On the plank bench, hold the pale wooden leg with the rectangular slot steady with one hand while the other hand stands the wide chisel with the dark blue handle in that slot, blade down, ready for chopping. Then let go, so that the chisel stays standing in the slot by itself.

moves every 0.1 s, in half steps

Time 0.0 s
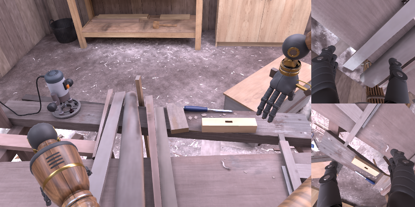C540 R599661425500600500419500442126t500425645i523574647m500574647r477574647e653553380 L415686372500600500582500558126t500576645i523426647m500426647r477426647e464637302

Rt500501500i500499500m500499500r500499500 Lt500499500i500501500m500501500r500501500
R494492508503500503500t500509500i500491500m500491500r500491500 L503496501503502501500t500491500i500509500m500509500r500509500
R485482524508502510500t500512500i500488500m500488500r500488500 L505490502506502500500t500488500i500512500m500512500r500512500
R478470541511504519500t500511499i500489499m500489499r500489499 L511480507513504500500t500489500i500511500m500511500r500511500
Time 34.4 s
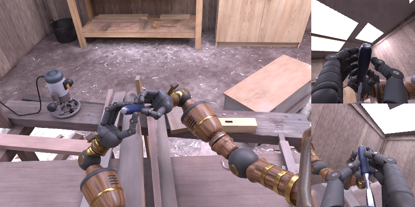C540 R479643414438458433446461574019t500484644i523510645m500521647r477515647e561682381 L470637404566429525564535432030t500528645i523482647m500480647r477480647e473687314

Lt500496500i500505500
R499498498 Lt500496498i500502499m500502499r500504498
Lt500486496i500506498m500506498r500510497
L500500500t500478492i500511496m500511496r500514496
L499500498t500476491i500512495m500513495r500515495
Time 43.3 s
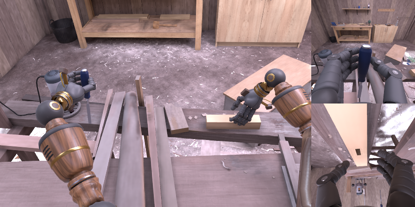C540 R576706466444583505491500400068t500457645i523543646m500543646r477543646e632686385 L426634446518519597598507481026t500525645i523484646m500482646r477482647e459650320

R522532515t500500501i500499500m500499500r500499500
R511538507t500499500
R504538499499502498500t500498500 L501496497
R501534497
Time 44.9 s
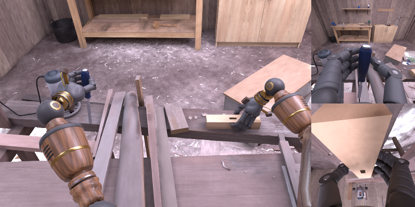C540 R579719467445583505490500400054t500463645i523534646m500534646r477534646e632689383 L427634446518519596598507480026t500525645i523484646m500482646r477482647e459649320

R500498500t500505500i500495500m500495500r500495500
R498500501t500499500i500495500m500495500r500495500
R497500499t500499500i500495500m500495500r500495500
Ri500495500m500495500r500495500
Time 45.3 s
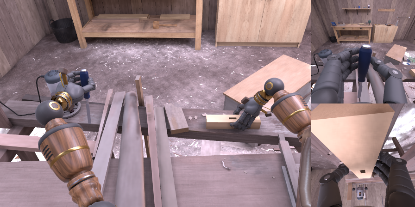C540 R578719467445583505491500400048t500463645i523529646m500529647r477530647e632689383 L426634446518519597598507481026t500525645i523484646m500482646r477482647e459650320

Ri500495500m500501500r500501500
R500498500t500505500i500499500m500499500r500499500
Rt500515497i500496499m500494499r500494499
R504498499t500524493i500491497m500488497r500488497 L504498501
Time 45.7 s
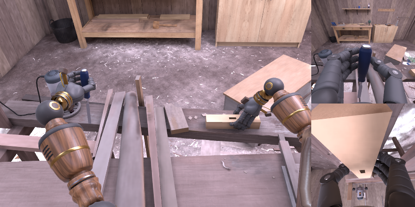C540 R578719467445583505491500400046t500465645i523528647m500528647r477529647e631689383 L426634446518519597598507481026t500525645i523484646m500482646r477482647e459650320

Rt500526493i500488497m500487497r500487497
Rt500525493i500486497m500486497r500486497
L499498498
R499498496 L500496494
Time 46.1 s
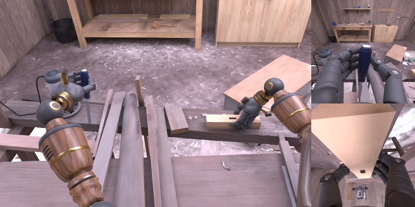C540 R578719467445583505491500400044t500466644i523528646m500528647r477528647e632689383 L426634446517519597598507481026t500525645i523484646m500482646r477482647e459650320

R499498498 L501496496
R502498499 L503500501
R503498501 L501500504
R502496499
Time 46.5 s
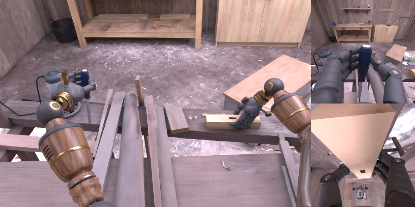C540 R578719467445583505491500400044t500466644i523528647m500528647r477528647e632689383 L426634446518519596598507481026t500525645i523484646m500482646r477482647e459649320

R502492499
R502482499 L501496497
R499472498
R499468498
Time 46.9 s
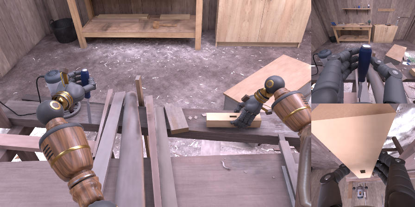C540 R578716467445583505490500400044t500466644i523528647m500528647r477528647e632688383 L427635447518519596598507480026t500525645i523484646m500482646r477482647e459649320

R503464497 L502496495
R499468498 L499496496
R498480501
R496488499 L495498498
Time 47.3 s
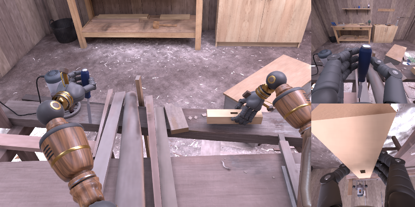C540 R578711467445583505491500400044t500466644i523528647m500528647r477528647e632686384 L426634446518519597598507481026t500525645i523484646m500482646r477482647e459649320

L499498496
hold
hold
R502498499
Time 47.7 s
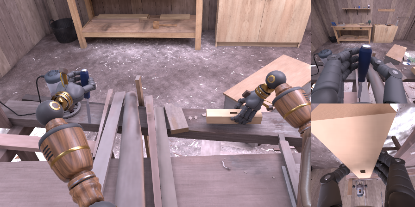C540 R578710467445583505491500400044t500466644i523528647m500528647r477528647e632686385 L426634446517519597598507481026t500525645i523484646m500482646r477482647e459650320

R504490499
R502476499
R488466496500502500500 L501496497
R463464490
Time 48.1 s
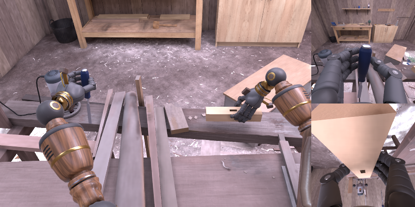C540 R576706467445583505490500401044t500466644i523528647m500528647r477528647e631685385 L426634446518519597598507481026t500525645i523484646m500482646r477482647e459650320

R436472486500504500500
R418482484500506500500
R409488481501506502500
R406488480501506502500
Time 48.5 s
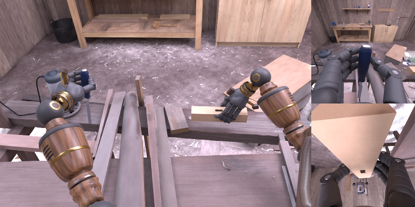C540 R558702463445583508486500401044t500466644i523528647m500528647r477528647e621689386 L426634446518519597598507481026t500525645i523484646m500482646r477482647e459650320

R406488480500506500500
R405488478500506500500
R406488480501506502500
R406488480501506502500
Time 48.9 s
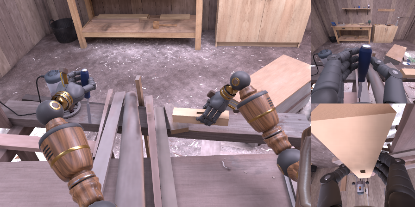C540 R537700460445583510481499402044t500466644i523528647m500528647r477528647e605693386 L426634446518519596598507481026t500525645i523484646m500482646r477482647e459650320

R406488480500506500500
R407486477500506500500 L502494495
R407486477501506502500 L504496499
R409490481501506502500 L510500505499502498500
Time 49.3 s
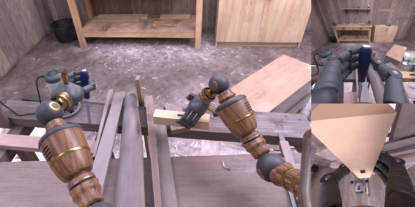C540 R515698455445583512477499403044t500466644i523528647m500528647r477528647e586694384 L426634446518519596598507481026t500525645i523484646m500482646r477482647e459649320

R409490483500506500500 L522504509497504499500
R407488482500506500500 L536502511497504499500
R406488480501506502500 L546504509497506497500
R407492477501506502500 L555506511495508498500
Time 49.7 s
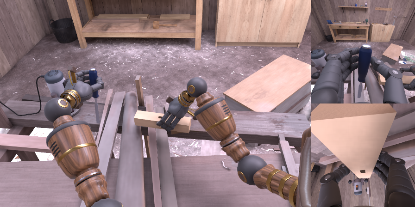C540 R495697451446583515472499404044t500466644i523528647m500528647r477528647e569691380 L435636449522521595597505476026t500525645i523484646m500482646r477482647e462650322

R407498477500506500500 L555508512495508498500
R405502478500506500500 L558510514494508496500
R406504480501506502500 L558510516494508496500
R408508479503506501500 L558508516494508496500
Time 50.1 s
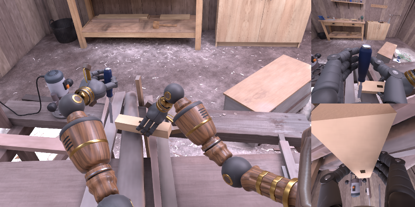C540 R474698447446583517468498405044t500466644i523528647m500528647r477528647e554685375 L448639452529525593596501470026t500525645i523484646m500482646r477482647e466650324

R417512480503506501500 L558508514497508497500
R433518483501504502500 L555510512497508497500
R456522490500504500500 L544514512495506498500t500476490i500512496m500512496r500515494
R484524497 L526520508497504499500
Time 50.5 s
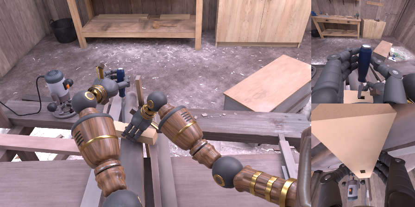C540 R460703444447583519465499406044t500466644i523528647m500528647r477528647e546680371 L458642456534527590594497466026t500525644i523484646m500482646r477482647e471648326

R499520498501500502500 L515520501
R504512499 L506516498
R501504497 L499508496
R499502496 L497504497
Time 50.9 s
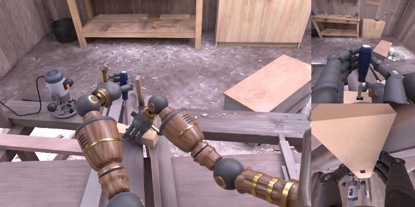C540 R461706444446582519465499406044t500466644i523528647m500528647r477528647e546681371 L459646456534527590594497465026t500525644i523484646m500482646r477482647e472651327

hold
hold
hold
L499500498
R502502499 L502504499
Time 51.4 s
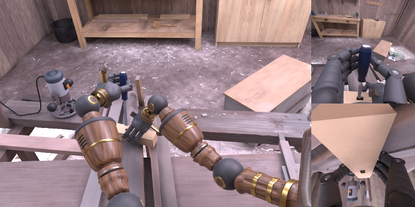C540 R461706444446582519465499406044t500466644i523528647m500528647r477528647e546681371 L459646455534527590594497465026t500525644i523484646m500482646r477482647e472651326

L503508501
L503512501
L501518502
L501522502
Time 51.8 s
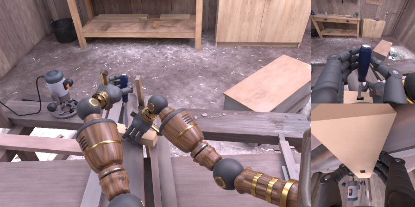C540 R461706444446582519465499406044t500466644i523528647m500528647r477528647e546681371 L459649456534527590594498465026t500525644i523484646m500482646r477482647e472653326

L500522500
L502520499
L499520498
L501520496
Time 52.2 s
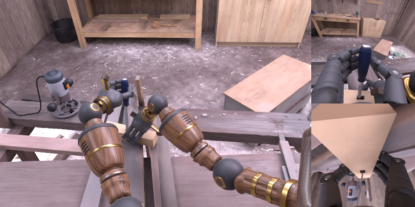C540 R461706444446582519465499406044t500466644i523528647m500528647r477528647e546681371 L459655456534527590594497465026t500525644i523484646m500482646r477482647e472656326

L499518496
L498516501
R501502502 L494516502
L494516502
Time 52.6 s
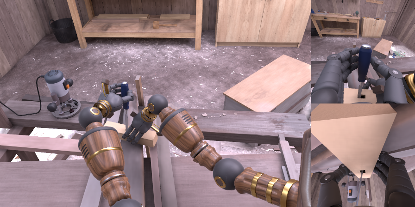C540 R461706444446582519465499406044t500466644i523528647m500528647r477528647e546681371 L458659456534527590594498465026t500525644i523484646m500482646r477482647e472657325

L496514499
L497510499
L499508498
L499504498
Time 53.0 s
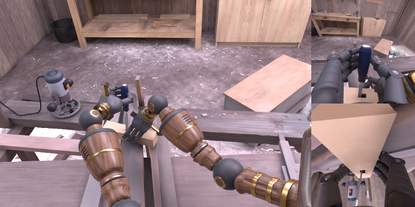C540 R461706444446582519465499406044t500466644i523528647m500528647r477528647e546681371 L458661456534527590594497465026t500525644i523484646m500482646r477482647e472658325

hold
hold
L499500498
Lt500482493i500510496m500510497r500511496
Lt500494498i500503499m500503499r500504499
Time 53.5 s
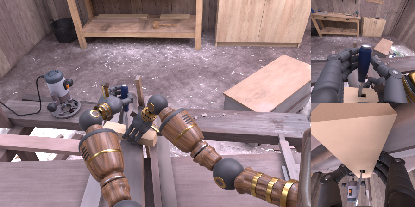C540 R461706444447582519465499406044t500466644i523528647m500528647r477528647e546681371 L458661456534527590594497465026t500525644i523484646m500482646r477482647e472658325

Lt500501500i500499500m500499500r500499500
R502502499i500486496m500486496r500486496 Lt500502500i500498500m500498500r500498500
Lt500502500i500497500m500497500r500497500
Lt500503500i500496500m500496500r500496500
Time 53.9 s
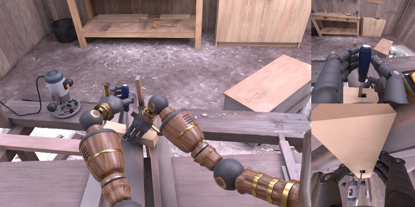C540 R461706444446582519465499406044t500466644i523528646m500528647r477528647e546681371 L458661456534527590594497465031t500528645i523481647m500480647r477480647e472659325

Lt500512500i500485500m500487500r500486500
Lt500510500i500486500
Lt500506500
Lt500501500m500496500
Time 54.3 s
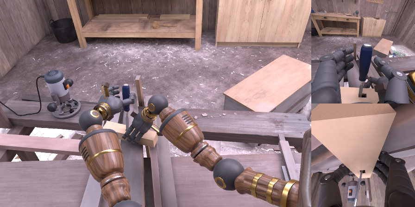C540 R461706444447582519465499406044t500466644i523528646m500528647r477528647e546681371 L458661456534527590594498465051t500537645i523468647m500468647r477467647e472659325

Lt500501500i500496500m500496500r500497499
L498500494
L496500489r500498500
L491500475
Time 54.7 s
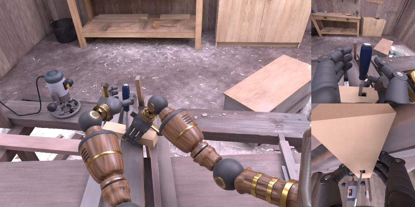C540 R461706444446582519465499406044t500466644i523528646m500528647r477528647e546681371 L457661454534527590594498465055t500537645i523465647m500465647r477465646e472661325

L485500463
R500502500 L482498449
L478498442
R503502503 L476500438
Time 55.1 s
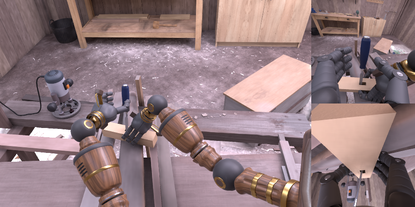C540 R460706444446582519465499406044t500466644i523528646m500528647r477528647e546681370 L453661443534527590594498466055t500537645i523464647m500464647r477464647e471675320

L478500438
L483502451
L489500470
L495500485
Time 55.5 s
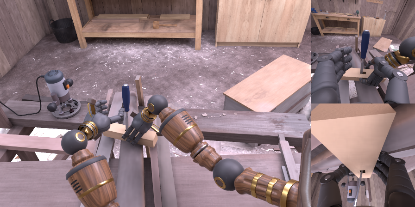C540 R461706444446582519465499406044t500466644i523528646m500528647r477528647e546681371 L449661433534527590594498465055t500537645i523464647m500464647r477464647e469684315

hold
R501502502
hold
R501500502 L500498500
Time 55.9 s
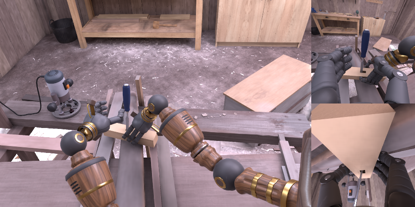C540 R461706444446582519465499406044t500466644i523528646m500528647r477528647e546681371 L449661432534527590594497465055t500537645i523464647m500464647r477464647e469684314

R501498502
R498494501 L497500499
R498486501499500498500
R497478499499500498500 L499498498
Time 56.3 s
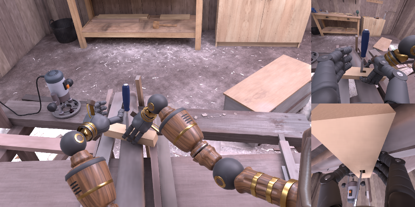C540 R461705444447583518465498406044t500466645i523528646m500528647r477528647e546680371 L449661432534527590594497465055t500537645i523464647m500464647r477464647e469684314

R500466500499500498500
R506462498499500496500
R515464501
R529474505501498497500 L504498501
